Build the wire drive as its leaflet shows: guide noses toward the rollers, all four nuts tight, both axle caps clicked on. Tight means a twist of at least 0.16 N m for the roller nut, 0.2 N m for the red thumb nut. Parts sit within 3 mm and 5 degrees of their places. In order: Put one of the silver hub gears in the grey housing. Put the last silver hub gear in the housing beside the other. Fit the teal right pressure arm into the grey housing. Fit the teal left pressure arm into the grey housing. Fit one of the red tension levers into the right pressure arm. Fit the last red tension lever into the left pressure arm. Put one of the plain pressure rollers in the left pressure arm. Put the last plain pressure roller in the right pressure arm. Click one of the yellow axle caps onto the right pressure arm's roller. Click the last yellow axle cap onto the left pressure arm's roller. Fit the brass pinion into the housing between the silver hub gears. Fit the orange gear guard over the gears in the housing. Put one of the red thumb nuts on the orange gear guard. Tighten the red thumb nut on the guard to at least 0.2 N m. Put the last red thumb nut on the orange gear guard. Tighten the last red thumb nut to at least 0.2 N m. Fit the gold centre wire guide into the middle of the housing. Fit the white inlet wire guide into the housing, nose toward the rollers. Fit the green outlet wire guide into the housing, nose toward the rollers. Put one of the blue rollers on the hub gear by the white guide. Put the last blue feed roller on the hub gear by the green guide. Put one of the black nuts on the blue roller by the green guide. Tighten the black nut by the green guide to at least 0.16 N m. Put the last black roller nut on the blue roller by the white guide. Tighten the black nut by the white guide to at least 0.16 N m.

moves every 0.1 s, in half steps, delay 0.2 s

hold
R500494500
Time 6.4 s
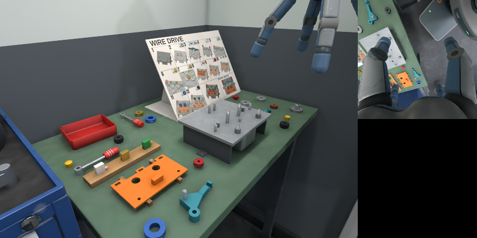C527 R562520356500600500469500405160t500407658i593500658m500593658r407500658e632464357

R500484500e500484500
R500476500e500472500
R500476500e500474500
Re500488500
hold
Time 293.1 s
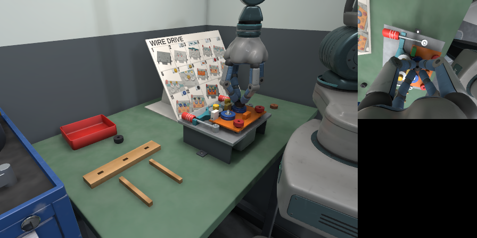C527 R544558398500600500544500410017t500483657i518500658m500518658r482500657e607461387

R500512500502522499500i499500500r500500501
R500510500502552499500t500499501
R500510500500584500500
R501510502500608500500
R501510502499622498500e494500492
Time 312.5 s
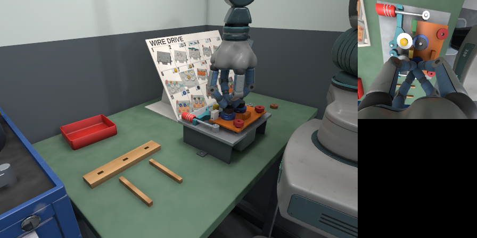C527 R534558387500600500507500400000t500485655i515500655m500498646r486500655e599462385

R502508499499622498500t500507497i487500493m500503503r513500493
R500508500499622498500t500505497i489500494m500505503r511500494
R502508499499622498500t500504498i491500495m500506504r509500495
R502508499500622500500t500503498i493500496m500508505r507500496
R502508499500622500500t500502499i493500497r507500497
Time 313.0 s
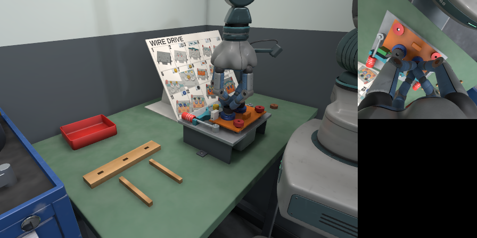C527 R534558387500600500415500447000t500485655i514500655m500498647r486500655e599462384

R502508499499624498500e497500505
R502506499497624500500t500503499i492500497m500506505r508500496
R502508499497622500500i492500496m500506504r509500496
R502508499500622500500
R502508499500622500500i493500496m500506504r508500496
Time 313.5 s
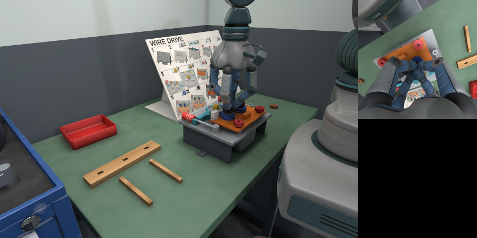C527 R534558387500600500414500551000t500485655i514500655m500500648r485500655e599462384

R502508499500622500500t500502499i494500497m500507505r507500497e498498504
R502508499498622501500m500508505r506500497e497496505
R500508497497622500500t500501499i495500497
R500508497500622500500t500501500i495500498r505500498
R500508497500622500500m500508505
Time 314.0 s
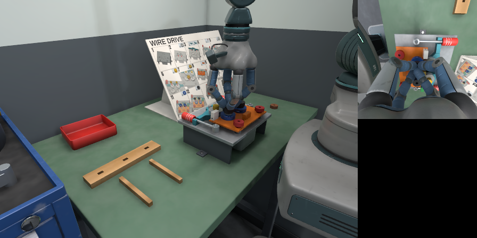C527 R534558387500600500515500599000t500485655i514500655m500500648r486500655e599462384

R499506498500618500500t500502499i493500497m500505504r506500497
R500508500500602500500i494500497m500504503
R500508500500580500500t500501499m500503502
R500506500500548500500i495500498r505500498
hold
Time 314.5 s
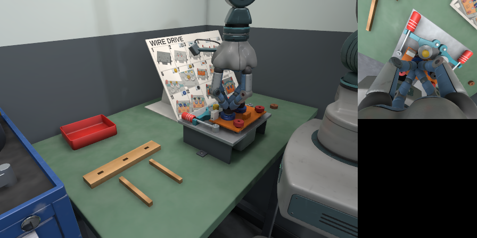C527 R534558387500600501588500548000t500486655i515500655m500505651r486500655e599462383

Ri493500497m500500501r507500497
Rt500502499m500499500
hold
R500504500500488500500
R500500500500466500500
R500496500499438498500
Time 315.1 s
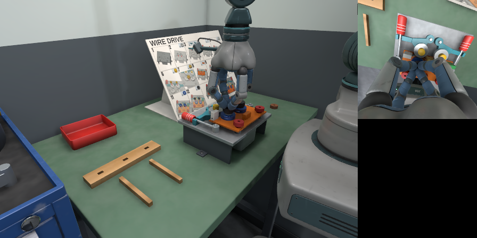C527 R534558387500600501596500529002t500486655i515500655m500506652r486500655e599462383

R500492500499410498500t500501500i494500497m500501500r506500497
R502490499500392500500
R502494499500388500500t500495503i504500502m500512505r496500502
R500498500500386500500
R498500501500386500500
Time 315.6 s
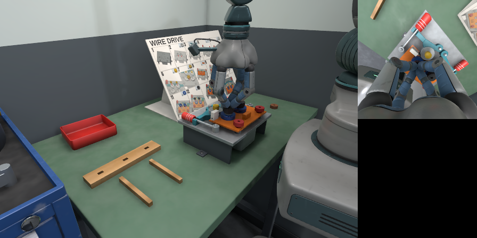C527 R534557387500600500554500584002t500486655i514500655m500507652r486500655e600461385

R500500500500386500500t500499501
R500500500500386500500
R500500500500386500500
R500500500500388500500
R500500500502388499500
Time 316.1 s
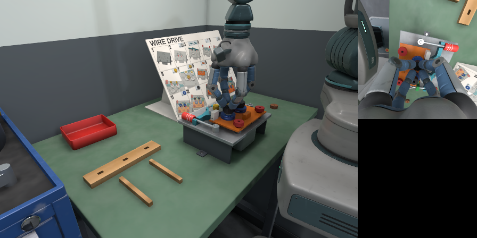C527 R534557387499600500466500594017t500482657i518500657m500518657r483500657e600461387

R499500498502386499500
R499502498500386500500
R500502500500386500500
R500500500500386500500
R500500500502386499500
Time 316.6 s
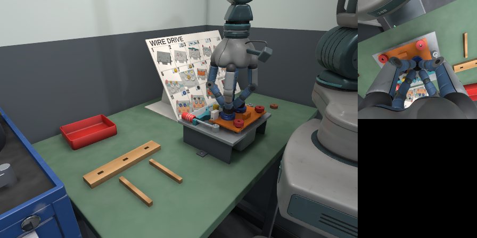C527 R534557387500600500402500520017t500482658i518500657m500518657r482500657e599460388

R500500500502388499500
R500500500500388500500
R500500500500386500500
R500500500500386500500
R500500500500386500500
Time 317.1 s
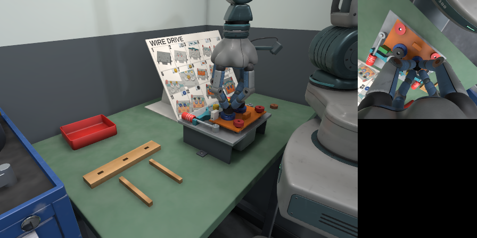C527 R534557387500600500431500427017t500482658i518500657m500518657r482500657e599460389

R500500500500386500500
R500500500501396502500
R500504500501414502500
R500508500502442499500
R500512500502472499500
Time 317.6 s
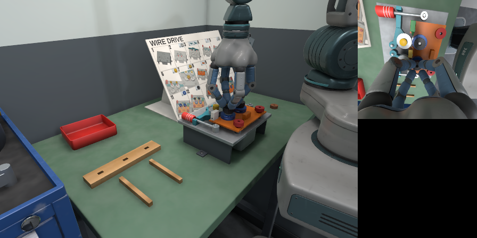C527 R534557387500600500531500405017t500482658i518500657m500518657r482500657e599460390

R500512500500506500500
R500508500500534500500
R500508500500564500500
R500508500500592500500e499502493
R500508500500608500500r499500501e498502491
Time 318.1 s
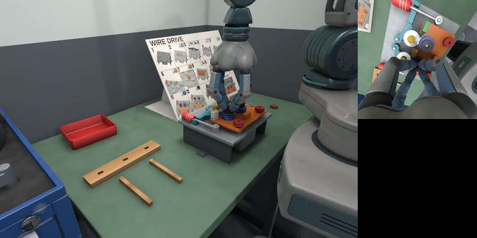C527 R534558387500600500540500408017t500483657i518500657m500518657r483500657e598460390

R502508499500614500500
R500508500499616498500t500499501r499500501
R502508499497618500500
R502508499498616501500r498500501
R502508499500616500500m500500501
